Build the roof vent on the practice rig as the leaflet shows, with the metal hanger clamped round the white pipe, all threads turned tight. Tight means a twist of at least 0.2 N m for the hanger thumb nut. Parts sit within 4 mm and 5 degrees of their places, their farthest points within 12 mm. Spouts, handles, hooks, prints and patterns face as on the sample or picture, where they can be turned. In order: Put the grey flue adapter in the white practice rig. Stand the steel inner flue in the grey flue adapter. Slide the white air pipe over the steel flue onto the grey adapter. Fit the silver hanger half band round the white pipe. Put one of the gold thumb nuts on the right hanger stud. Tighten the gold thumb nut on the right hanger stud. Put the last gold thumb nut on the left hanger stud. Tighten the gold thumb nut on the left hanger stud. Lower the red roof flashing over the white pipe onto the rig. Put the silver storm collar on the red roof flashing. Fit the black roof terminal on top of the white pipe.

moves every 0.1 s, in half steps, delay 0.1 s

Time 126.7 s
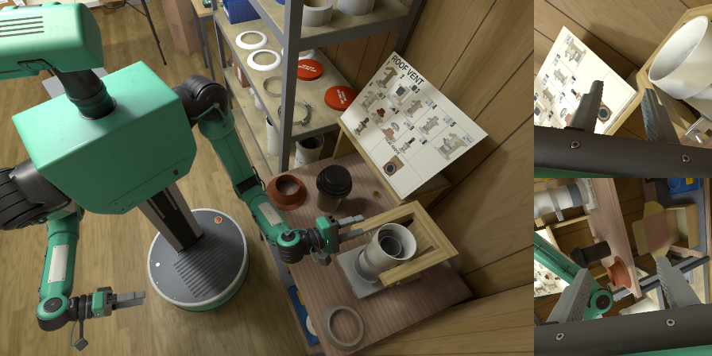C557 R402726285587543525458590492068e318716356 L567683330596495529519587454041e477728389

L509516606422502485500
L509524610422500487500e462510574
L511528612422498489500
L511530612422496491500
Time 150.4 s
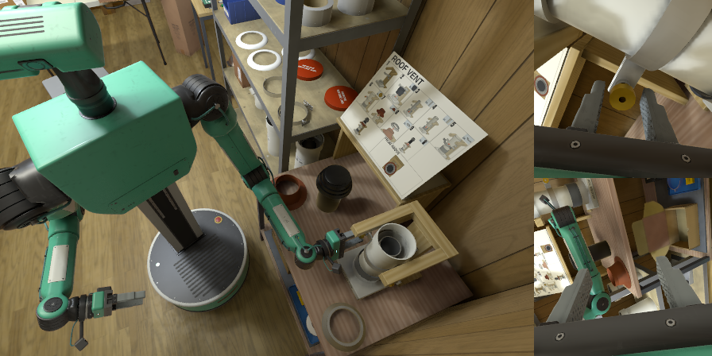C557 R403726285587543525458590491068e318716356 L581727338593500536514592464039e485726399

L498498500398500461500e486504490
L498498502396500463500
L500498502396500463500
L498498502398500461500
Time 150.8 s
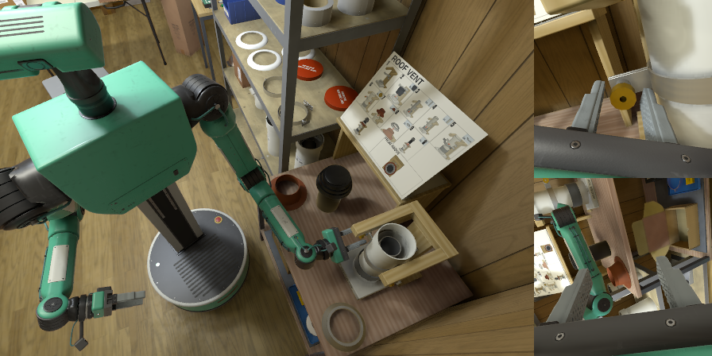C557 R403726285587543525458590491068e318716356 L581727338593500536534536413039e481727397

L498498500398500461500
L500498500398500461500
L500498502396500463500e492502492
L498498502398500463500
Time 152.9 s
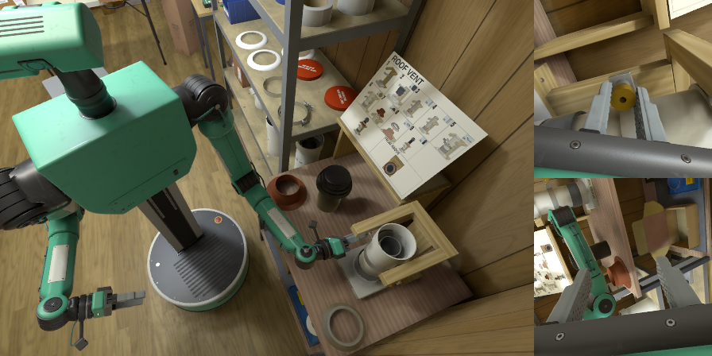C557 R402726286587543525458590491068e318716356 L581727338593500537519415451024e475729394

L500500502606500539500
L500500502604500539500
L500500502604500539500e518496512
L500500502606500539500
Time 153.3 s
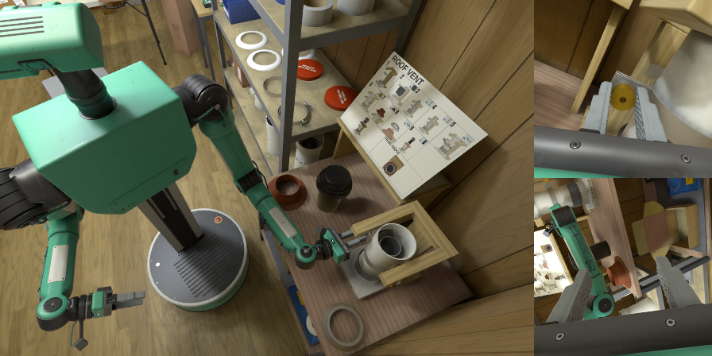C557 R402725285587543525458590491068e318716356 L581726338593500537536481409024e478728395

L500500502606500541500
L500500502606500541500
L498500502604500539500
L498500502604500539500e522494514
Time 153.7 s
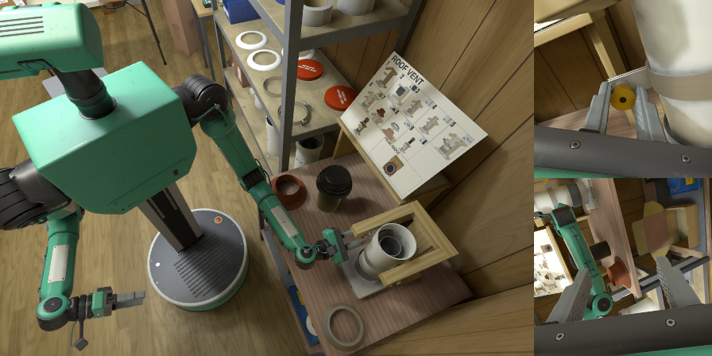C557 R402726285587543525458590492068e318716356 L581726338593500537530560426024e481727397

L498500502606500541500
L498500502606500541500
L498500502604500539500
L498500502604500541500
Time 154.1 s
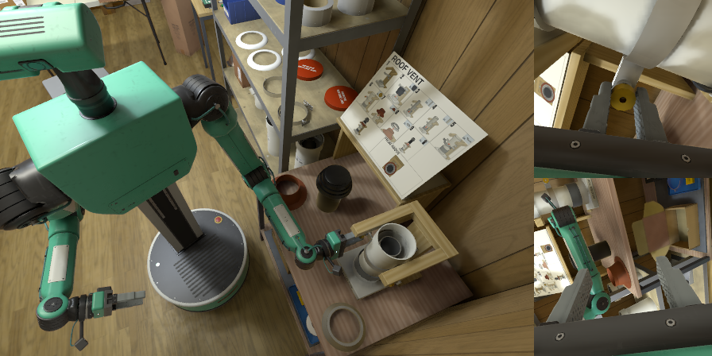C557 R403725286587543525458590491068e318716356 L581726338593500537504600491024e485726400

L498500502606500541500
L498500502606500541500e526490514
L498498502604500541500
L498498502604500539500
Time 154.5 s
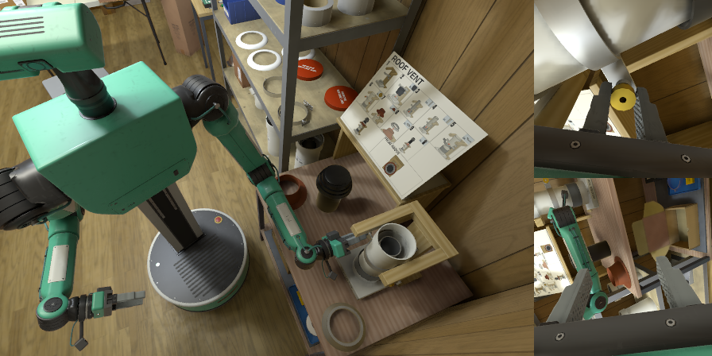C557 R403726285587543525458590492068e318716356 L581727338593500537475574562024e490725402

L498498502604500539500
L498498502604500541500
L498498502606500541500
L498498502606500539500
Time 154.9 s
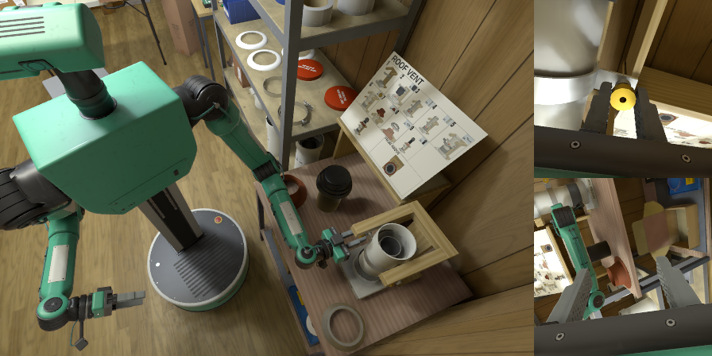C557 R403725286587543525458590491068e318716356 L581727338593500537463501593024e495722404

L498498502604500539500
L498498502604500539500e534480510
L500498502606502539500
L500500502598502537500
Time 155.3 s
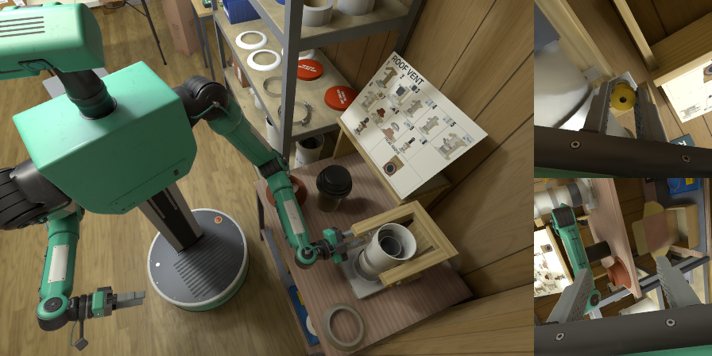C557 R403725286587543525458590491068e318716356 L581726338593500537475427564024e502719406

L500500502562500524500
L500500502524500510500
hold
hold
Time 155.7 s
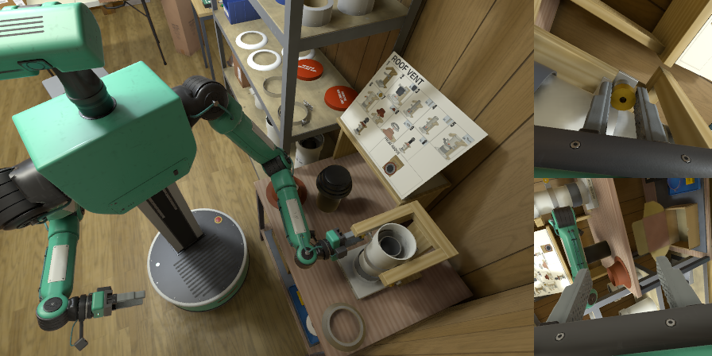C557 R402726286587543525458590492068e318716356 L581726338593500537487406531024e506716407

L500498502500500500500
hold
hold
hold
L498498502500500500500
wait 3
L498498502498500500514
L500498502496500498500
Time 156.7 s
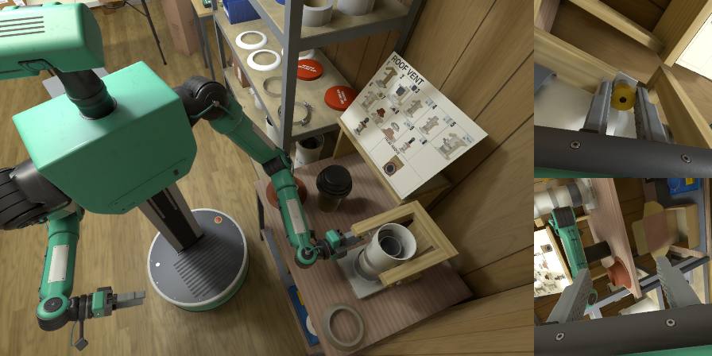C557 R403725285587543525458590491068e318716356 L581726338593500537488406531024e506716407

L500498500490500496500
L498500500482500494500
L498500500468500488500
L498498500440500476500
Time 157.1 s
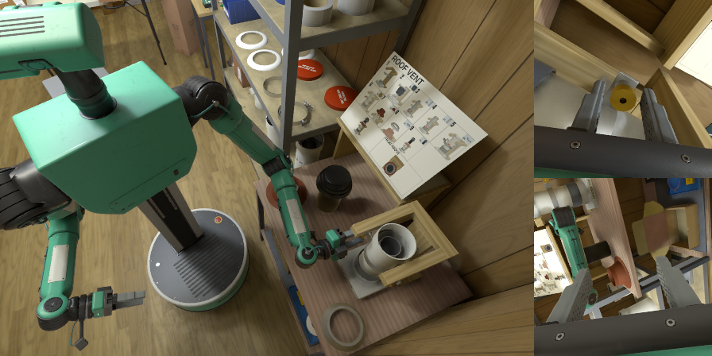C557 R403725286587543525458590491068e318716356 L581727338593500537485408537038e505717407

L498496502414500467500
L498498502402500463500
L498498500398500461500
L498498500396500461500
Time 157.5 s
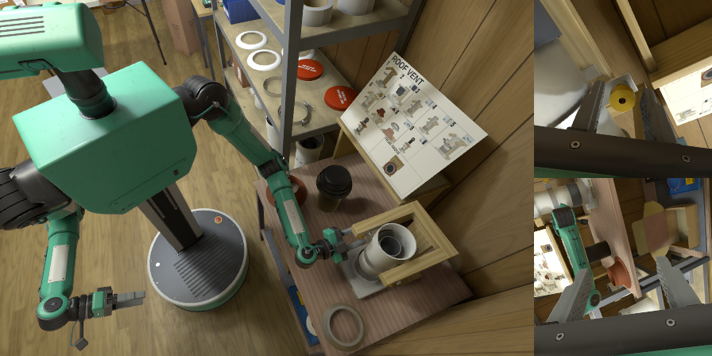C557 R403725286587543525458590491068e318716356 L581727338593500537469447579038e500720406

L498498502398500461500
L498498502398500461500
L498498500398500461500
L498498500398500463500
